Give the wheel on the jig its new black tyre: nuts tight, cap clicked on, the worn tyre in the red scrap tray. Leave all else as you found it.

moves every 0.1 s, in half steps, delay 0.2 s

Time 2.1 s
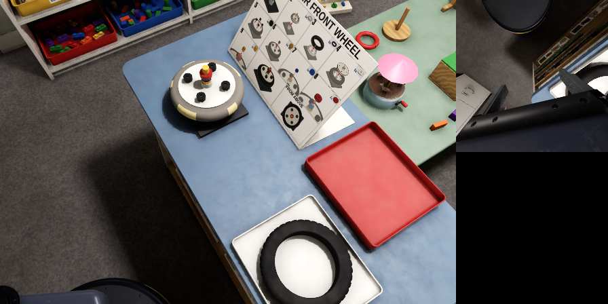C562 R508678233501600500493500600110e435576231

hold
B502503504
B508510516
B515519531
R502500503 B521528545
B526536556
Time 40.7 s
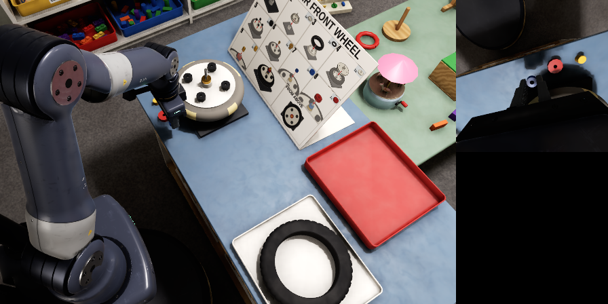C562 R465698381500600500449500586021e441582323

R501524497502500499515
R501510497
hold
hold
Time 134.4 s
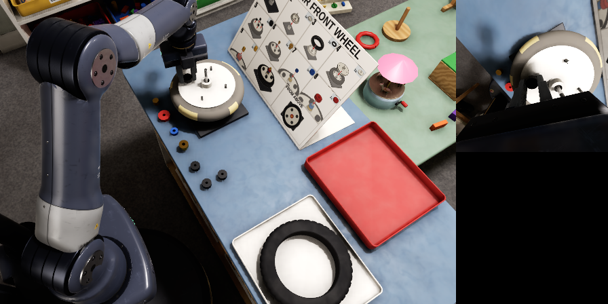C562 R475687409500600500595500531024e446592338

R499498498501384502500
R499498498501384502500
R499498498501382502500
R499498498501382502500
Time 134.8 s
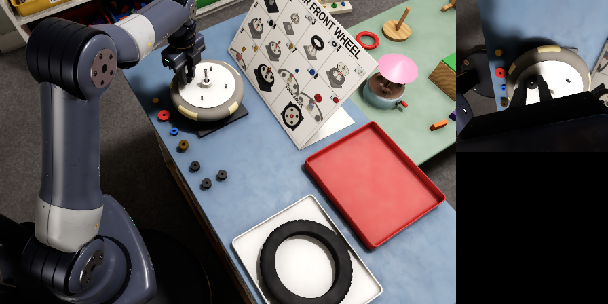C562 R475686409501600500554500584024e446592338

R499498498502380503500
R499498498502382503500
R499498498501382502500
R499498498501380502500
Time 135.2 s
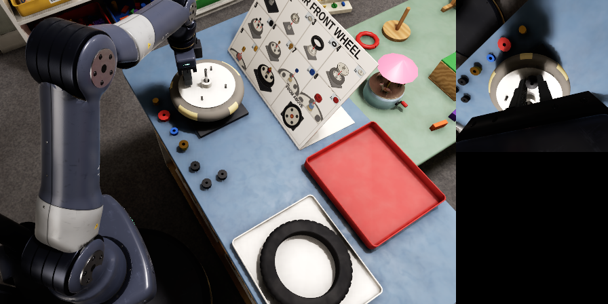C562 R475686410500600500469500595024e446592338

R499498498501380502500
R501498497501382502500
R499498498501380502500
R499498498501382502500
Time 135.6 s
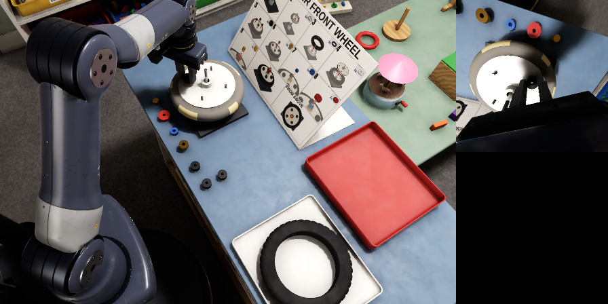C562 R475686410501600500406501535024e446592338

R499498498501382502500
R499498498499380503500
R501498497499382503500
R499500496501380502500
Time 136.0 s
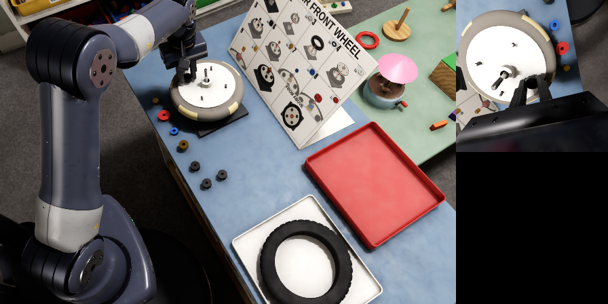C562 R475686410501600500409501459024e446592338

R499500496501384502500
R499500498501380502500
R499498498499378503500
R501498497500380500500
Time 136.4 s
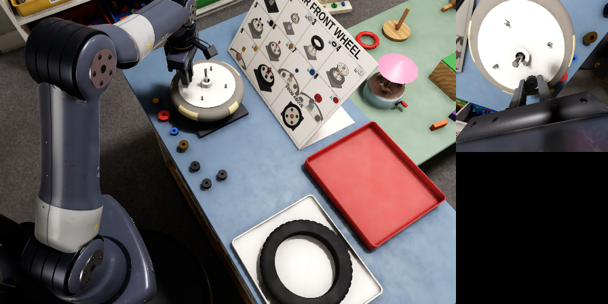C562 R475686409501600500473501404024e446591337

R501498497500382500500
R501498497500388500510
R501498497500428500500
hold
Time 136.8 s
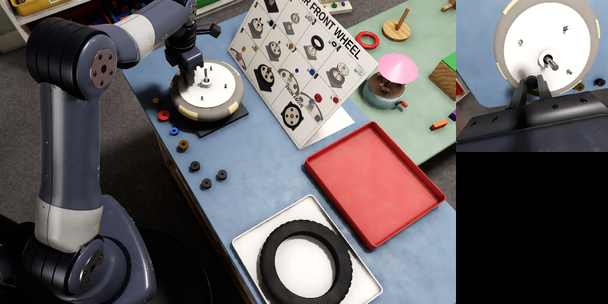C562 R475686410500600500566500425024e446592338

hold
R499498498
hold
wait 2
R501500497500548500500
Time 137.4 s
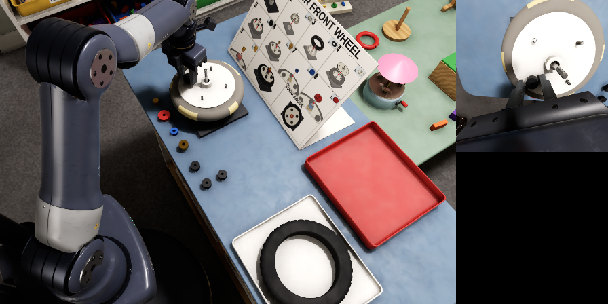C562 R475686410500600500580500440034e446592338

R501500497500598500500
R499498498500618500500
R499498498500620500500
R499498498500618500500
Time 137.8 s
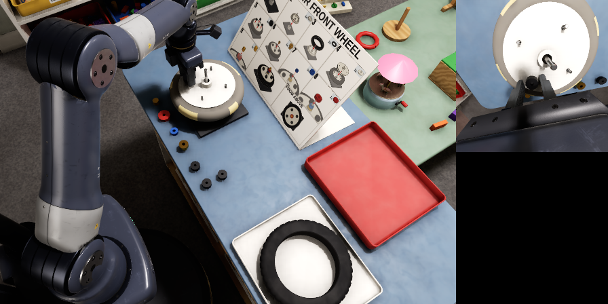C562 R475686409500600500545500411034e446592338

R501498497500620500500
R501498497497618499500
R501498497497618499500
R499498498500618500500
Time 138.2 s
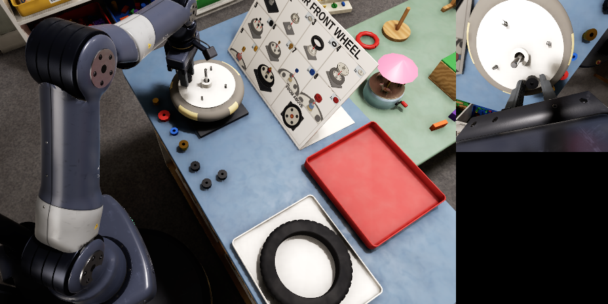C562 R474686410500600501469501405034e446592337

R499498498500620500500
R501498497500622500500
R501500497499618498500
R501498497499616498500
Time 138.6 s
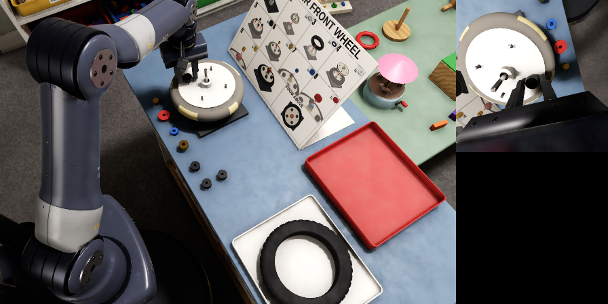C562 R474686410500600500407500464034e446592338

R499498498500618500500
R499498498500620500500
R499498498500618500500
R499498498500618500500
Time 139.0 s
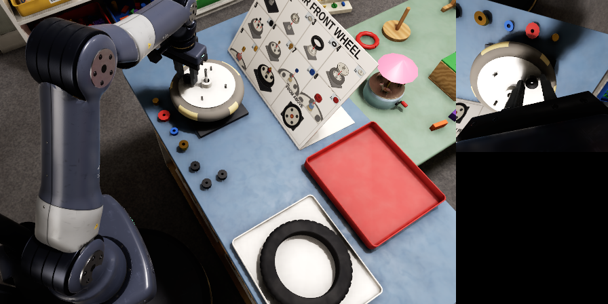C562 R475686409500600500420500559034e446592338

R501498497500622500500
R501498497500618500500
R501498497500620500500
R499498498499618498500
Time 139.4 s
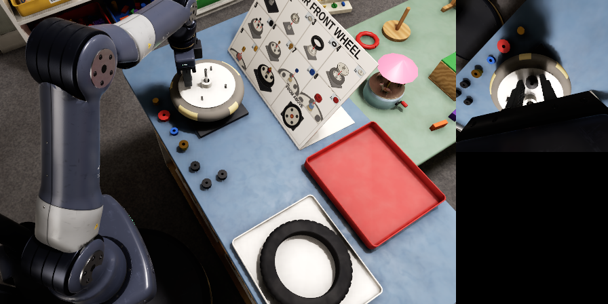C562 R475686409500600500496500600034e446592338

R499500498499620498500
R499500498500618500500
R501498497500612500466
R501498497500570500500
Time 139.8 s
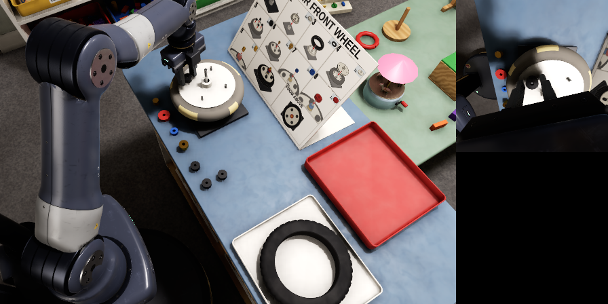C562 R474686410500600500575500567034e446592338

R499498498500526500500
hold
hold
hold
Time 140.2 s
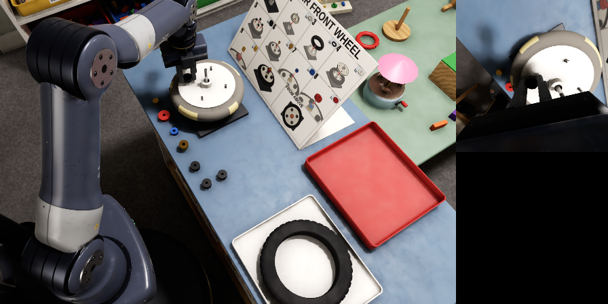C562 R475686409500600500595500530023e446592338

R501498497500492500500
R501498497500450500500
R501498497500406500500
R499498498501386502500
R499498498501384502500
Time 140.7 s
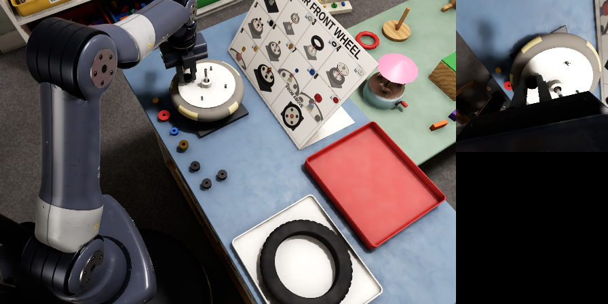C562 R475686409500600500590500544022e446592338

R499498498501382502500
R499498498501380502500
R499498498501380502500
R499498498501382502500
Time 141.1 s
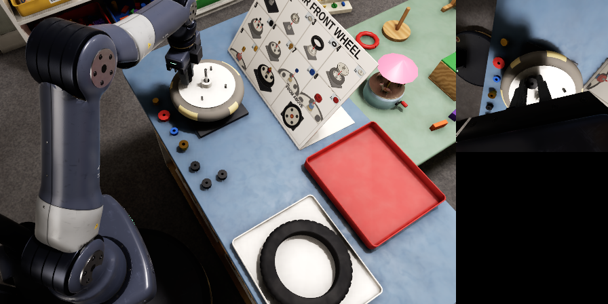C562 R475686409500600500525500597022e446592338

R499498498501380502500
R499498498501380502500
R499498498501382502500
R499498498501380502500
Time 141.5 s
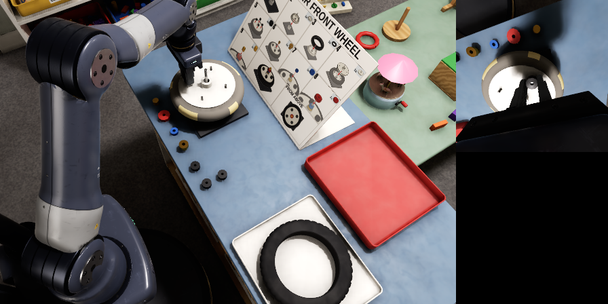C562 R475686409500600500449500586022e446592338

R499498498501380502500
R499498498501382502500
R499498498502380503500
R499498498502382503500
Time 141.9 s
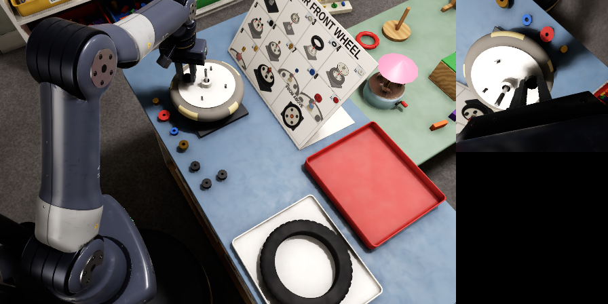C562 R475686409501600499401501515022e446592338

R499498498502380503500
R499498498501380502500
R499498498501380502500
R499498498501380502500
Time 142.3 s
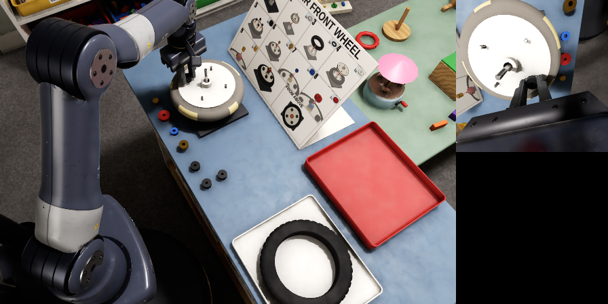C562 R475686410501600500426500432022e446592338

R499498498501380502500
R499498498501382502500
R501498497501378502500
R501498497501388502512
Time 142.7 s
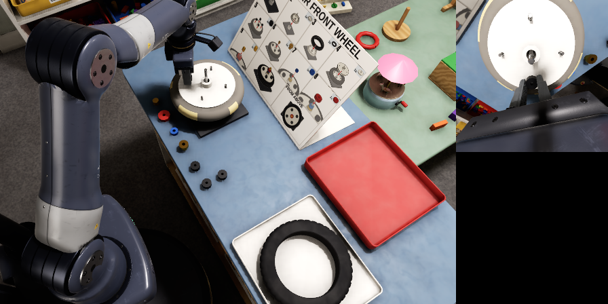C562 R475686410501600500517500401022e446592338

R501498497501430502500
R499498498500474500500
hold
R499498498500508500500
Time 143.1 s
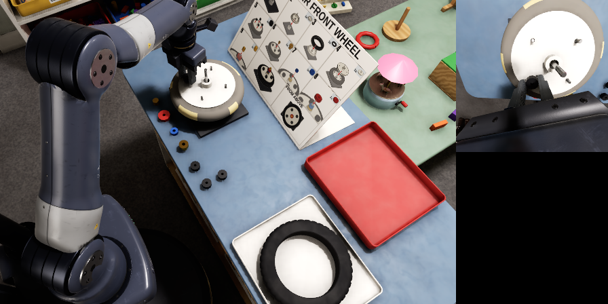C562 R475686410500600500579500439031e446592338

R501498497500550500500
R501498497500596500500
R501500497500616500500
R501500497500620500500
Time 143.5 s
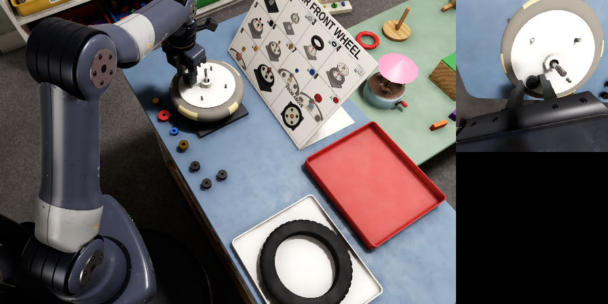C562 R474686410500600500571500429034e446592338

R501498497498618501500
R499498498497618499500
R499498498499618498500
R499498498499620498500
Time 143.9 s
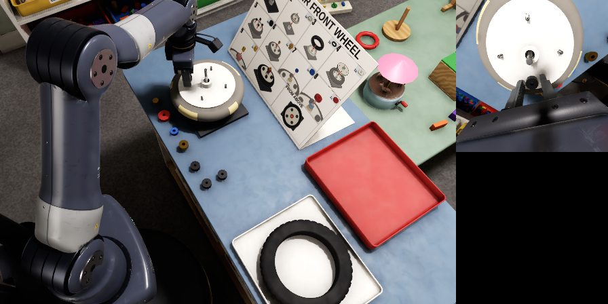C562 R475686410500600500491500400034e447592338

R501498497500620500500
R501500497500618500500
R501498497500620500500
R499498498499618498500
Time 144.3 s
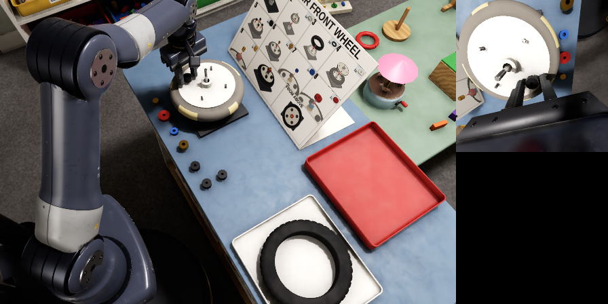C562 R475686410500600500417500444034e446592338

R499498498499620498500
R499498498500618500500
R501498497500620500500
R501498497500620500500
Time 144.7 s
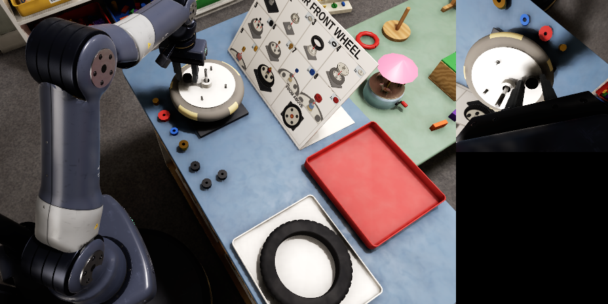C562 R475686410500600500404500529034e446592338

R499498498500620500500
R499498498500618500500
R501498497500618500500
R501498497500610500466
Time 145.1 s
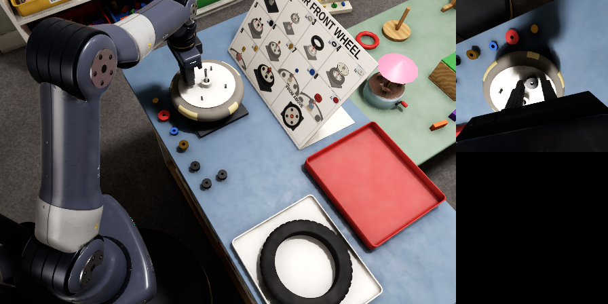C562 R475686410500600500463500593034e446592338

R499498498500568500500
R499500498500524500500
hold
hold
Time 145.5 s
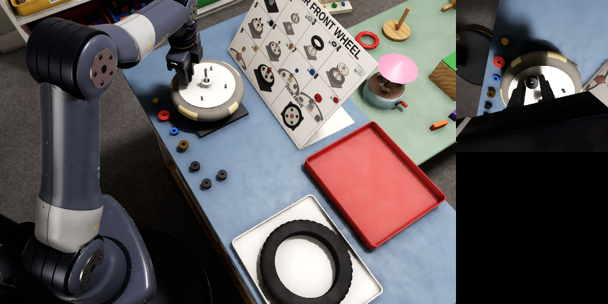C562 R475686410500600500535500594025e446592337

hold
R501498497500450500500
R501498497500400500500
R501498497500380500500
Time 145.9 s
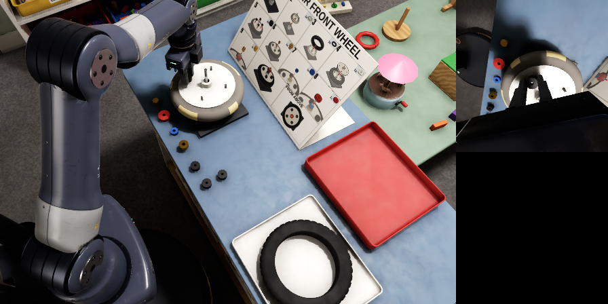C562 R475686410500600500533500594024e446592337

R499498498500382500500
R499498498501382502500
R499498498501382502500
R499498498501382502500
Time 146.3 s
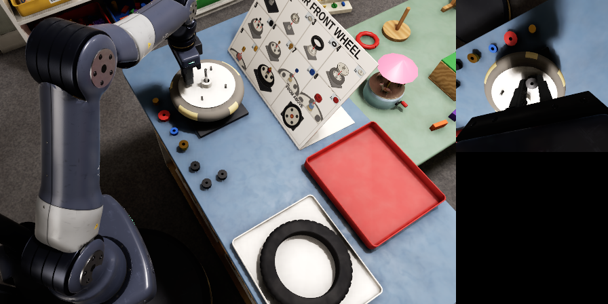C562 R475686409500600500448500586024e446592338

R499498498501380502500
R499498498501380502500
R499498498501380502500
R499498498501382502500
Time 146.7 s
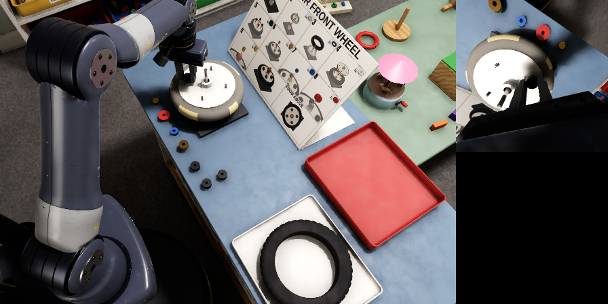C562 R475686409501600500403501525024e446592338

R499498498501382502500
R499498498501380502500
R499496498499382503500
R499496498499380503500
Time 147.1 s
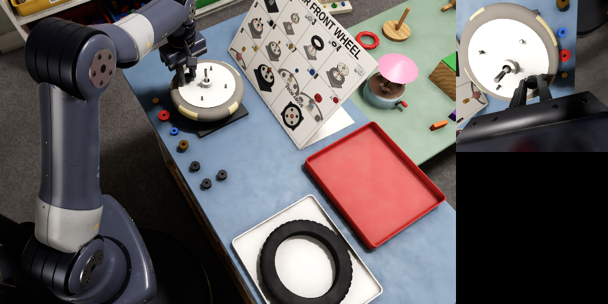C562 R475686410501600500427501432024e446591337

R499496498501380502500
R498498497501380502500
R501498497501380502500
R501498497501382502500
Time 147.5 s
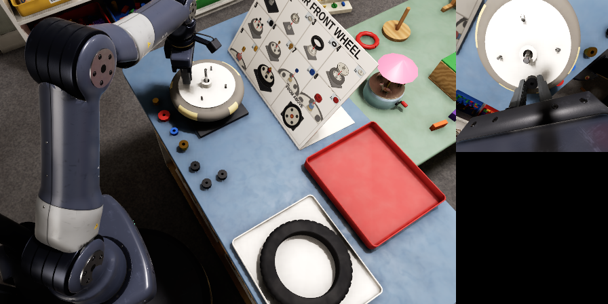C562 R474685410500600500507500400024e446592337

R501498497501388502500
R501498497500432500500
R501498497500474500500
R499498498
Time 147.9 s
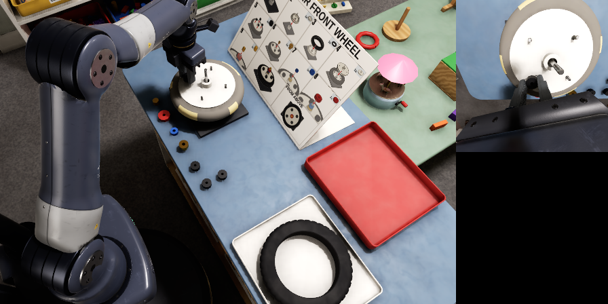C562 R474686410500600500573500432024e446592337

hold
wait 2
R501486497
R501474494
R505470485500506500500
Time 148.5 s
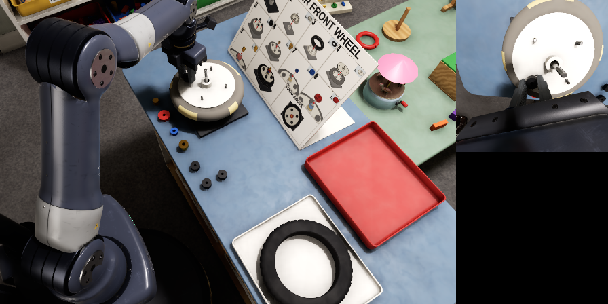C562 R474685410500600500580500441024e446592338

R507476471500516500500
R513486458500542500500
R516494448500568500500
R517500446499584498500
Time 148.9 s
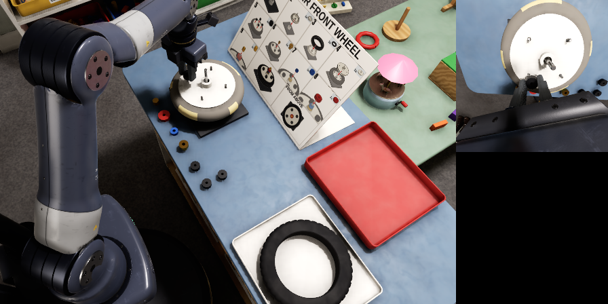C562 R476680407500600500577500436024e446589334

R515504447499588498500
R515506450499592498500
R516508451500592500500
R514510452498590501500
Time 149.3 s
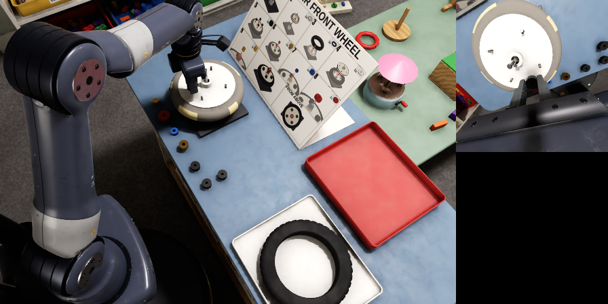C562 R479680396500600500530500405024e446585327

R514508452498590501500
R516510451499594498500
R515512454499590498500
R514514452500592500500
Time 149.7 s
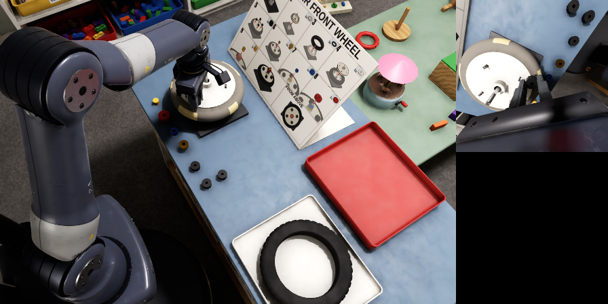C562 R482683386499600500462500408024e446582321

R514514452500592500500
R515514454498590501500
R514518455497592499500
R514522455499594498500
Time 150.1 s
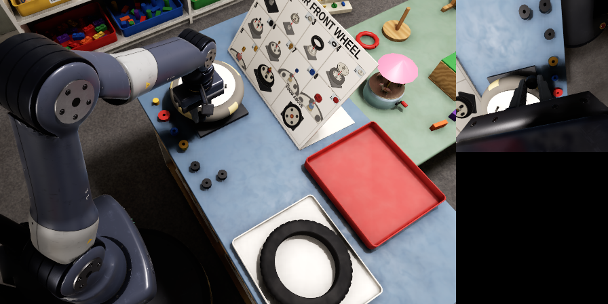C562 R486686376500600500412500452024e447580316

R513524458499592498500
R514526460500592500500
R512530463500590500500
R510538467500590500500
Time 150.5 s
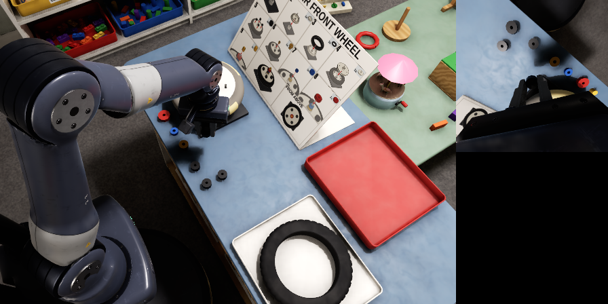C562 R489690367500600500402500520024e448579314

R507546474499584498500
R504552481499562498500
R502550489500538500500
R501538494500518500500
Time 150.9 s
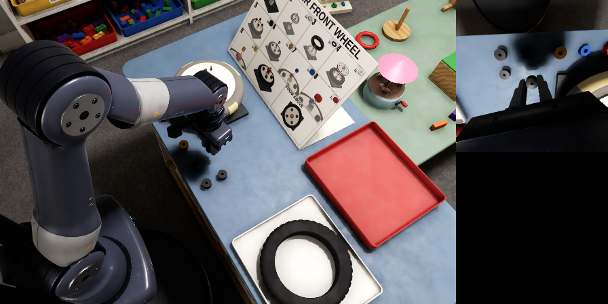C562 R491699360500600500434500575024e451581314

R501522497500506500515
R499512498
hold
hold
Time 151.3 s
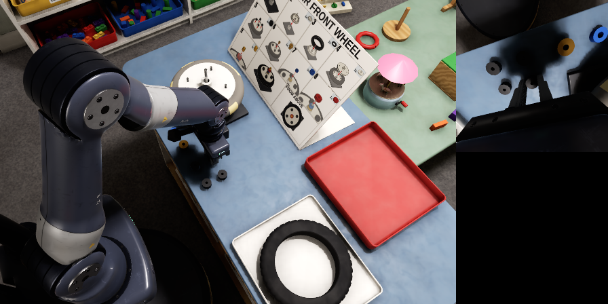C562 R491707359500600500449500586024e455583318

hold
hold
R501486497
R500468500500500500509
R499442510
